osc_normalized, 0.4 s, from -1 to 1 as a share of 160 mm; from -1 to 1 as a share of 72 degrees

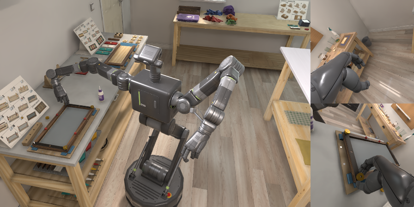R 200 -660 61, 0 0 -100, 37 93 0, 26, tips 15 26 124, 24 68 125, 7 66 125, -10 40 66, -21 39 59. L 331 393 272, 0 0 -100, -95 30 0, 46, tips 15 -16 124, 24 -77 125, 6 -77 125, -10 -40 66, -22 -39 60. Base. Camera 1015 607 1119, -68 -40 -62, -52 85 1

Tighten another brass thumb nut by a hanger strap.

[0.001, -0.002, -0.004, -0.005, 0.003, -0.370, 0.56, 0.000, -0.013, 0.001, 0.000, -0.017, 0.000, -0.001, -0.014, 0.000, 0.000, 0.000, 0.000, 0.000, 0.000, 0.000, 0.000, 0.000, 0.000, 0.000, 0.000, 0.000, 0.04, 0.000, 0.000, 0.000, 0.000, 0.000, 0.000, 0.000, 0.000, 0.000, 0.000, 0.000, 0.000, 0.000, 0.000, 0.000, 0.000, 0.000, 0.000]
